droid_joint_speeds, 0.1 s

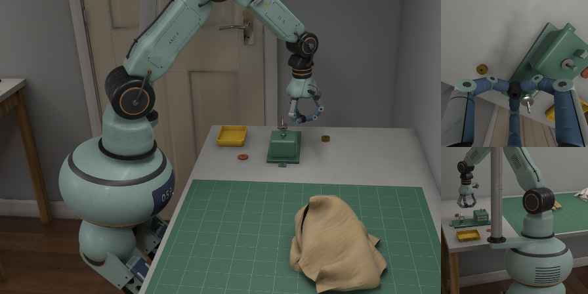R joints -40 29 98 -10 45 -144, 375 331 868, 1 1 -100, -98 -18 -1, 22, tips 0 -18 132, 17 9 132, -16 9 132. Torso joints 215. Base. Camera 669 -1220 1549, -31 84 -44, 95 32 -5

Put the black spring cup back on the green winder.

[-0.37, -0.22, 0.31, -0.06, -0.07, 0.04, 0.95, 0.000, 0.000, 0.000, 0.000, 0.000, 0.000, 0.000, 0.000, 0.000, 0.000, 0.000, 0.000, 0.00]
